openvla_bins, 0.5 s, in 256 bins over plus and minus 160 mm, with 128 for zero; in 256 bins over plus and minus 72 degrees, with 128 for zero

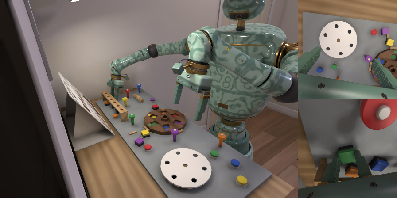R -231 -11 1194, -13 96 25, 75 26 -61, 31. L 124 30 589, -16 92 36, -42 -39 82, 110. Base. Camera 550, -5 -89 -45

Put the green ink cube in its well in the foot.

141 84 99 128 130 129 46 128 128 128 128 128 128 255 128 128 128
